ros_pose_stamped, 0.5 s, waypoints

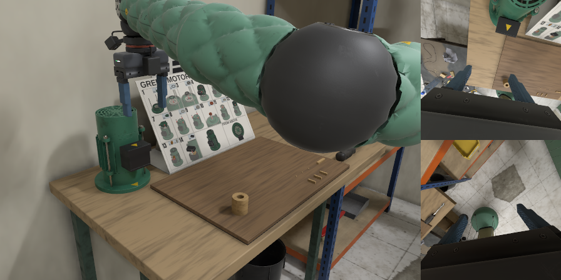R 686 -276 1133, 0 0 -100, 0 -100 0, 110. L 449 885 1073, 0 0 -100, 47 -88 0, 82. Base. Camera -301 958 1296, 89 -27 -38, -29 -96 0
right_pose: {position: {x: 0.6859, y: -0.2763, z: 1.1332}, orientation: {x: 1.000, y: 0.000, z: -0.001, w: 0.001}}
right_gripper: {position: 0.1100}
left_pose: {position: {x: 0.4486, y: 0.8848, z: 1.0734}, orientation: {x: 0.971, y: 0.241, z: 0.000, w: 0.001}}
left_gripper: {position: 0.0820}
base: {forward: 0.0000, left: 0.0000, turn_left: 0.000}

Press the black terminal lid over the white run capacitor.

finished: true
